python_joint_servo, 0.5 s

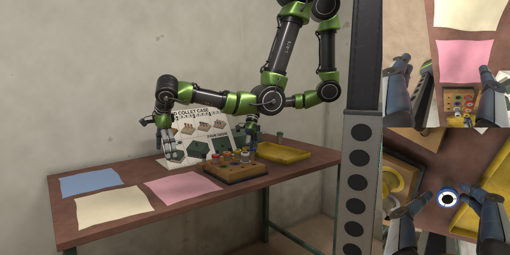R joints -17 -11 97 40 -79 96, 367 -62 61, 0 0 -100, 9 -100 0, 51, tips 0 -35 145, 12 33 147, -12 34 146. L joints 43 11 95 38 -93 111, 467 492 193, 0 0 -100, 85 -53 0, 126, tips 0 75 145, 12 -74 147, -12 -74 147. Torso joints 832. Base. Camera -179 1237 474, 56 -80 -20, -82 -57 -4
right.servo_j([-0.292, -0.192, 1.685, 0.696, -1.380, 1.670])
right.gripper.move(0.051)
right.move_thumb(0.000, -0.035, 0.145)
right.move_index(0.012, 0.033, 0.147)
right.move_middle(-0.012, 0.034, 0.146)
left.servo_j([0.757, 0.188, 1.651, 0.669, -1.615, 1.936])
left.gripper.move(0.126)
left.move_thumb(0.000, 0.075, 0.145)
left.move_index(0.012, -0.074, 0.147)
left.move_middle(-0.012, -0.074, 0.147)
torso.move(0.832)
base.move(0.000, 0.000, 0.000)

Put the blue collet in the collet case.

right.servo_j([-0.292, -0.194, 1.685, 0.696, -1.378, 1.669])
right.gripper.move(0.038)
right.move_thumb(0.000, -0.024, 0.143)
right.move_index(0.012, 0.024, 0.146)
right.move_middle(-0.012, 0.025, 0.145)
